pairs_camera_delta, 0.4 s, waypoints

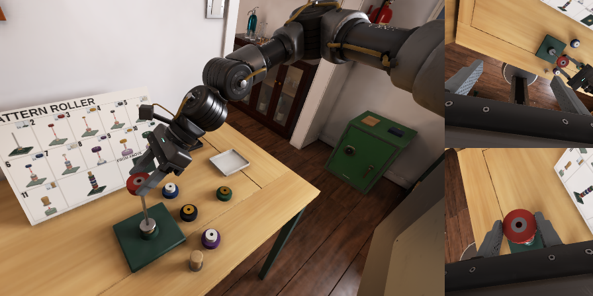R -179 70 465, -69 72 12, -49 -58 65, 51. L -330 -87 164, -11 78 62, 64 -42 64, 110. Camera 582, 11 -78 -62

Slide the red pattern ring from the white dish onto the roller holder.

R: position x=-1 y=+8 z=+6 rotation rx=+0.0 ry=-0.1 rz=+0.2 grip=-10 | L: position x=+0 y=+1 z=+0
